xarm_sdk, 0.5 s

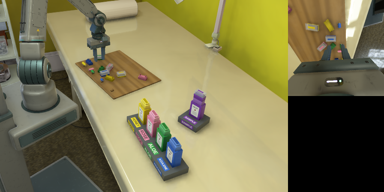R 462 91 119, 0 0 -100, -98 19 0, 32. Base. Camera -377 -1025 886, 59 55 -59, 70 -71 4
arm.set_servo_cartesian([462.0, 91.1, 118.5, 179.8, -0.3, -100.9])
arm.set_gripper_position(248)
base.move(0.0, 0.0, 0.0)

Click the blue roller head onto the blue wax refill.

arm.set_servo_cartesian([489.6, 212.3, 83.4, 180.3, 0.2, -98.5])
